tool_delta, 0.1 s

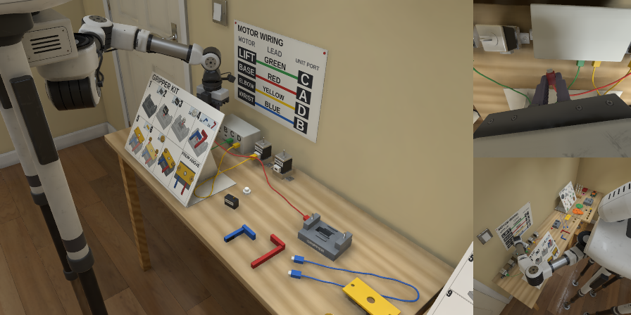R -84 663 1254, 0 100 0, 80 0 -60, 15. Base. Camera 766, 0 55 83, 100 0 0

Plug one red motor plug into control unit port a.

R500488512500500521485 B500500500
